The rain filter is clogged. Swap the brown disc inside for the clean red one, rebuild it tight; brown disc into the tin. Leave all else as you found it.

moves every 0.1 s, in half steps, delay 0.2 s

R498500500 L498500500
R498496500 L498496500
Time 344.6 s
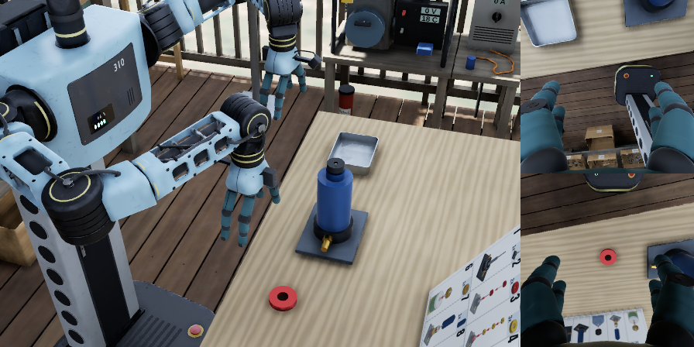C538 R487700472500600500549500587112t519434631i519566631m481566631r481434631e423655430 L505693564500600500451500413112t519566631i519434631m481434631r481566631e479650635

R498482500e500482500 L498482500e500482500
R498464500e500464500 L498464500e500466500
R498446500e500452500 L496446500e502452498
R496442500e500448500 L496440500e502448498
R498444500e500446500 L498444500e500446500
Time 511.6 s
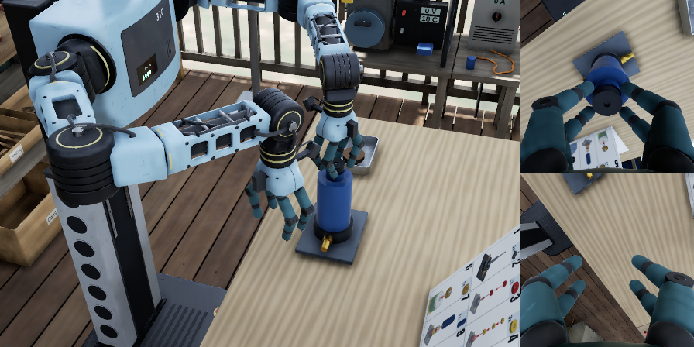C538 R500691459500600500565500424060t519462631i519538631m481538631r481462631e432631425 L530702513500600500560500580032t518524631i519476631m481476631r481524631e514642587

L499500503500354500500
L499500503500354500500
L498502501498356501500
L498500501498356501500e500502500
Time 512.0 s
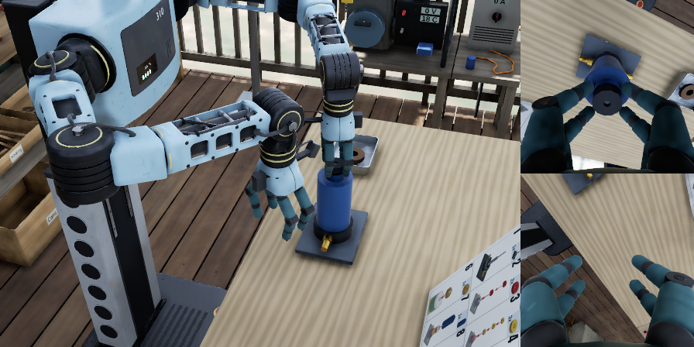C538 R500691459500600500565500424060t519462631i519538631m481538631r481462631e432630425 L530702513500600500477500597032t518524631i519476631m481476631r481524631e514642587

L498500501500354500500
L499500503500354500500
L498500501499354498500
L499500503499356498500e500504500
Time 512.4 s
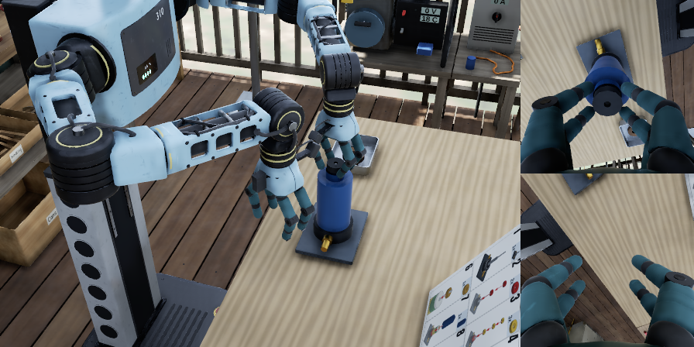C538 R500691459500600500565500424060t519462631i519538631m481538631r481462631e432630425 L530702513500600500411500545032t518524631i519476631m481476631r481524631e514643587

L499500503499358498500
L499500503498364501500
L498500501498388501500
L498500501500418500500e499502498
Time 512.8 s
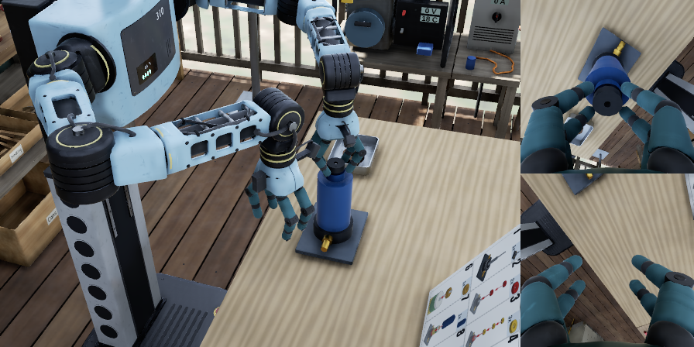C538 R500691459500600500565500424060t519462631i519538631m481538631r481462631e432630425 L530702513500600500408501462032t518524631i519476631m481476631r481524631e514644587

L498500501500454500500
L498500501499478498500
hold
hold
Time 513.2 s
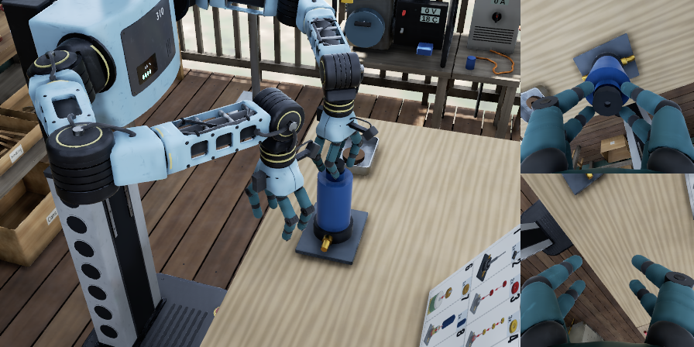C538 R500691459500600500565500424060t519462631i519538631m481538631r481462631e432630425 L530703513500600500433500426032t518524631i519476631m481476631r481524631e514644587

hold
L499500503500506500500t500496500i500505500m500505500r500495500
L499502503500510500500
L499502503500512500500t500496500m500505500r500495500
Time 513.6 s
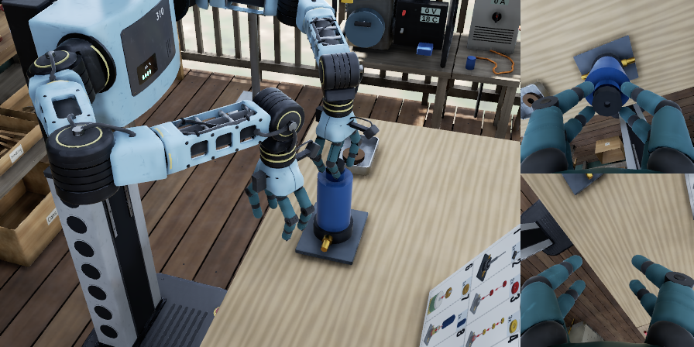C538 R500691459500600500565500424060t519462631i519538631m481538631r481462631e432630425 L530702513501600500435500424030t518523631i519477631m481476631r481524631e514644588

L498502501500510500500t500496500i500505500m500505500r500495500
L498500501500510500500t500496500m500505500r500495500
L498500501500512500500t500496500i500504500m500505500r500495500
L498500501500526500500t500496500i500500501m500500499r500501500
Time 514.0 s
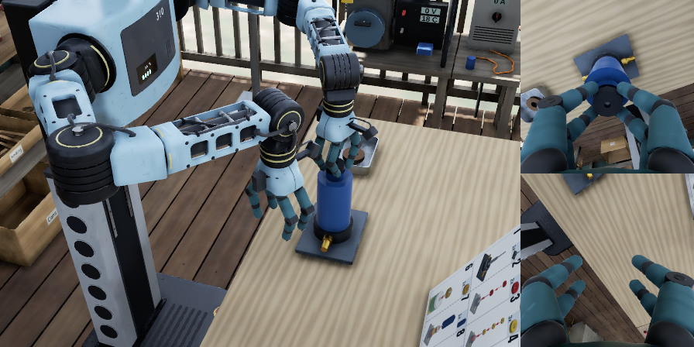C538 R500691459500600500565500424060t519462631i519538631m481538631r481462631e432630425 L530703513500600500430500428019t518518631i519483631m481482631r481518631e514644588

L499500503500546500500t500498499i500505498m500505498r500495498
L499500503500578500500t500493497i500514494m500514494r500485494
L499500503500604500500t500492496i500518492m500518493r500482492e502488499
L498500501500622500500t500491496r500482493
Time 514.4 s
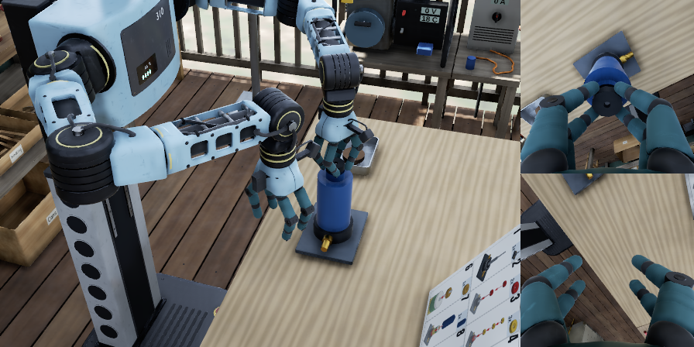C538 R500691459500600500565500424060t519462631i519538631m481538631r481462631e432630425 L530703513500600500415500448016t519516630i519484631m481484631r481517631e514645588

L498498501500628500500t500490497i500518493m500518493r500480492
L498498501500630500500t500489495i500520491m500520491r500478490
L498498501500630500500i500521491m500521491
L499498503500630500500r500477490e500494500
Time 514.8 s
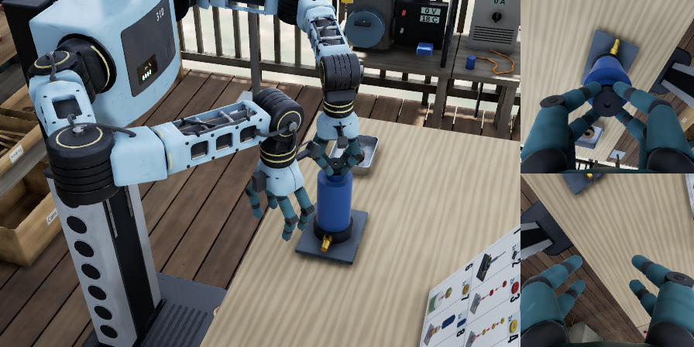C538 R500691459500600500565500424060t519462631i519538631m481538631r481462631e432631425 L530703513500600500402500519013t519514630i519485630m481486630r481516631e514643588

L499498503500630500500t499490496
L499498503500626500500
L499500503500618500500
L499500503500602500500e500496500
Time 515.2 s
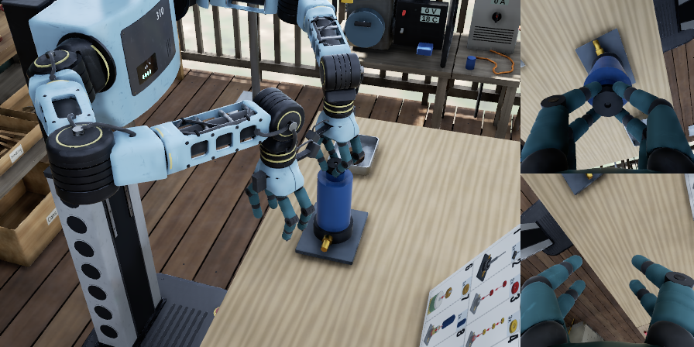C538 R500691459500600500565500424060t519462631i519538631m481538631r481462631e432630425 L530703513500600500443500582012t519514629i519486630m481486631r481516631e514643587

L499500503499586498500
L499498503499574498500
L499498503502568499500t499492497i500517492m500517492r500481491
L499498503502568499500t499490496i500519491m500519491r500479490
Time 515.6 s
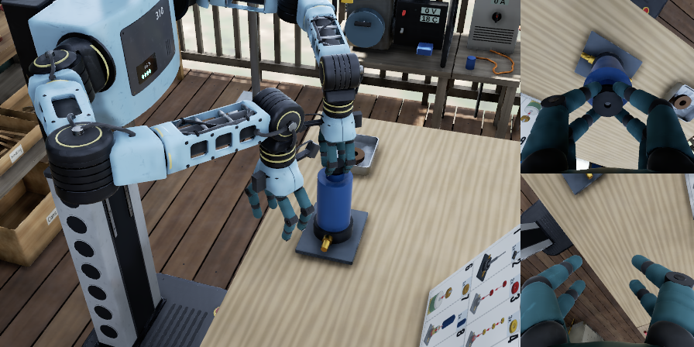C538 R500691459500600500565500424060t519462631i519538631m481538631r481462631e432630425 L530703513500600499495501600012t519514629i519486630m481486631r481516631e514642588

L499498503502568499500i500521490m500520490r500477489
L499498503500568500500e501490502
L499498503500566500500
L499498503500566500500
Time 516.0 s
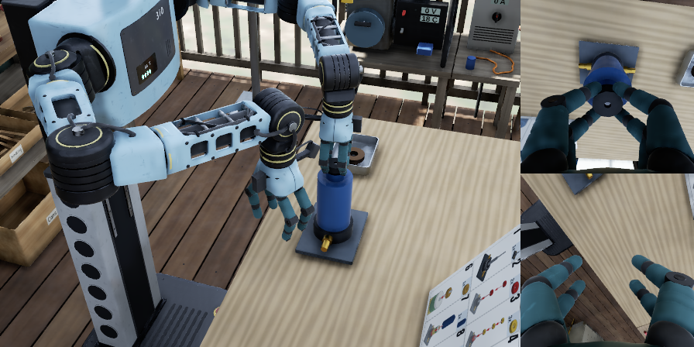C538 R500691459500600500565500424060t519462631i519538631m481538631r481462631e432630425 L530703513500600500535500594012t519514629i519486630m481486630r481516631e514642587

L499498503500568500500
L499498503500568500500
L499498503500568500500
L499498503500568500500
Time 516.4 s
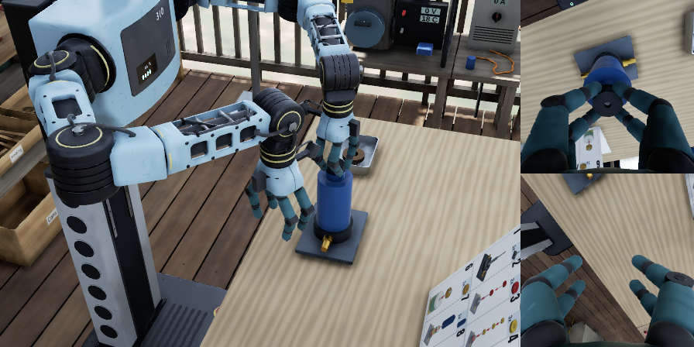C538 R500691459500600500565500424060t519462631i519538631m481538631r481462631e432630425 L530703513500600500569500573012t519514629i519485630m481486630r481516631e514641588

L499498503502570499500
L499498503502570499500
L499498503499566498500t498490496i500520490m500519491r500479490e501492497
L499498503499554498500
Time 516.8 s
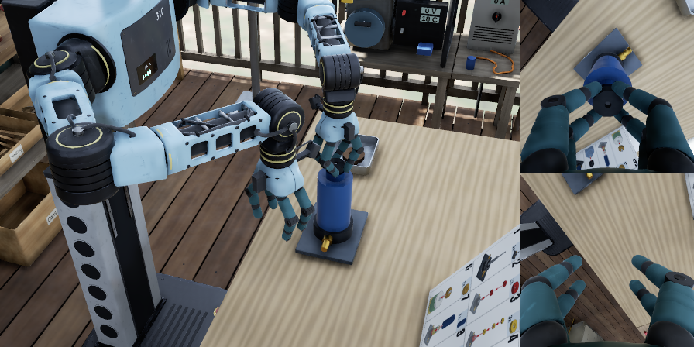C538 R500691459500600500565500424060t519462631i519538631m481538631r481462631e432630425 L530703513500600500592500540011t520513629i519486630m481488630r481515630e514642587

L499498503500540500500
L499500503500488500500
hold
hold
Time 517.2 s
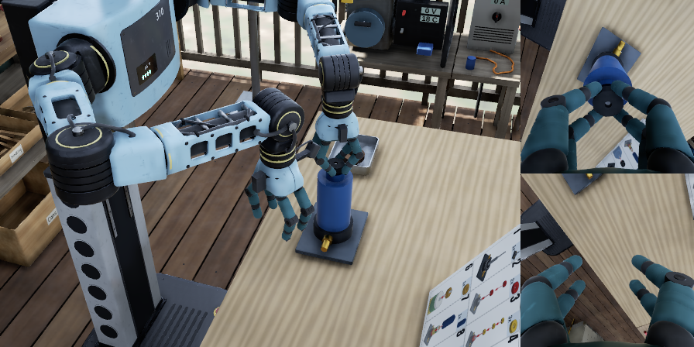C538 R500691459500600500565500424060t519462631i519538631m481538631r481462631e432630425 L530703512500600500598500520010t521512629i519486630m481489630r481514630e514641587

hold
hold
L499500503500504500500t499492497i500518492m500516492r500482492
L499500503500508500500t499503500i500504498m500503498r500495498
L499500503500510500500t499518502i500486501m500484501r500514501
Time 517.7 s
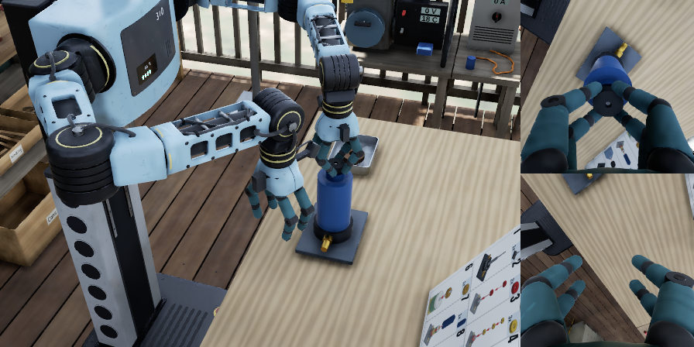C538 R500691459500600500565500424060t519462631i519538631m481538631r481462631e432630425 L530703512500600500596500528011t521513629i519486630m481488630r481514630e514641587

L499498503500510500500t499524502i500477501m500475501r500523501
L499482503t499523501i500475501m500473501r500525501
L498462505t499511500i500484500m500483500r500516500
L498438520i500494500m500494500r500506500
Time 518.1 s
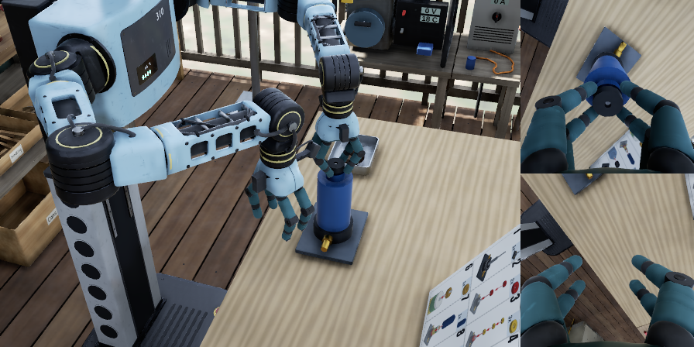C538 R500691459500600500565500424060t519462631i519538631m481538631r481462631e432630425 L530703513500600500597500523044t520532631i519471631m481472631r481528631e514641587

L499424540t499500500
L502436573500498500500
L504458602501496502500i500501500
L502478622501494502500e498490615
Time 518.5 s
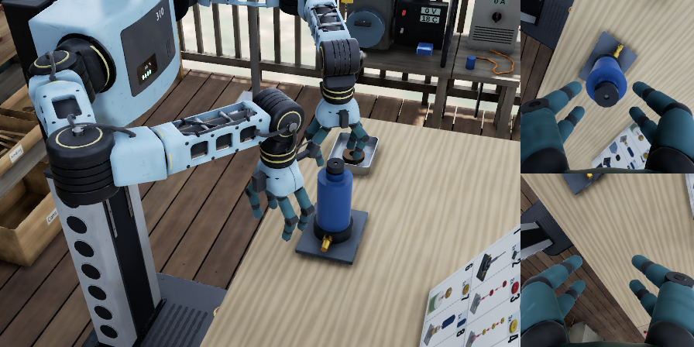C538 R500691459500600500565500424060t519462631i519538631m481538631r481462631e432630425 L530692516501600500597499522061t519539631i519461631m481462631r481538631e515636594

L503484630e486490624
L503486632501496502500e478492620
L503486632501496502500e468494617
L502486628503494501500
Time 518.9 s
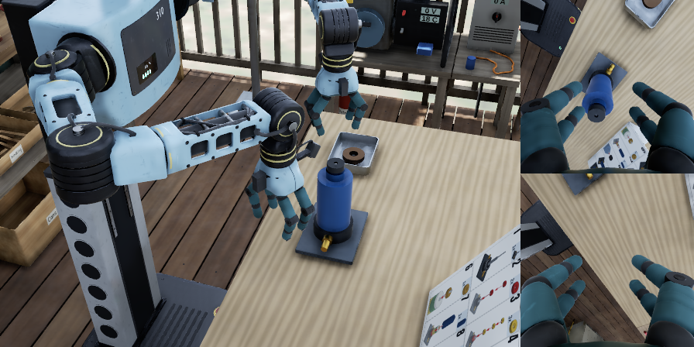C538 R500691459500600500565500424060t519462631i519538631m481538631r481462631e432630425 L532688537501600499597500525061t519539631i519462631m481462631r481538631e514635614

L502488622
L502490599503496501500
L501492570
L499496539
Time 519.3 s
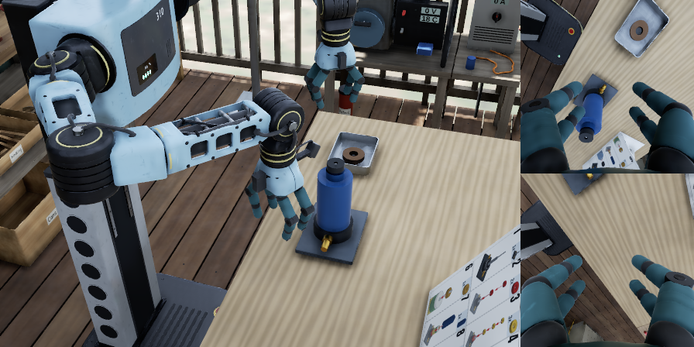C538 R500691459500600500565500424060t519462631i519538631m481538631r481462631e432631425 L533685558501600499596500528061t519539631i519462631m481462631r481538631e507634632

hold
hold
hold
hold
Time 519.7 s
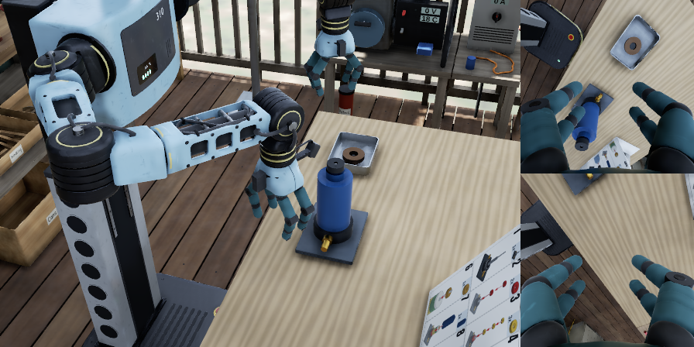C538 R500691459500600500565500424060t519462631i519538631m481538631r481462631e432631425 L533685565500600500596500528061t519539631i519462631m481462631r481538631e505634636

hold
hold
hold
hold
hold
L499500503
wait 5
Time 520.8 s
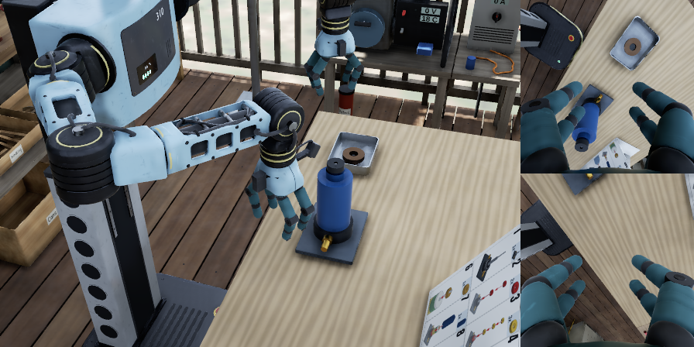C538 R500691459500600500565500424060t519462631i519538631m481538631r481462631e432631425 L533685565500600500596500528061t519539631i519462631m481462631r481538631e505634636

hold
hold
hold
hold
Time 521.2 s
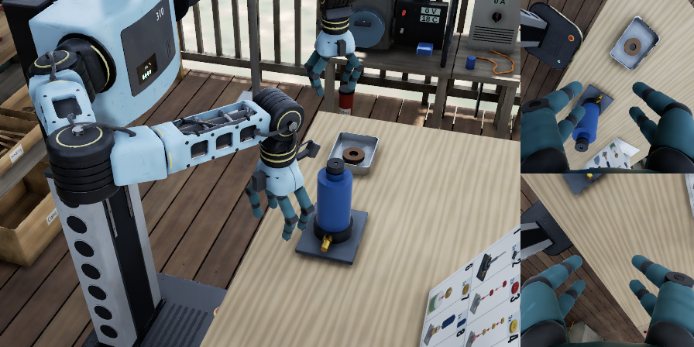C538 R500691459500600500565500424060t519462631i519538631m481538631r481462631e432631425 L533685565500600500596500528061t519539631i519462631m481462631r481538631e505634636

done
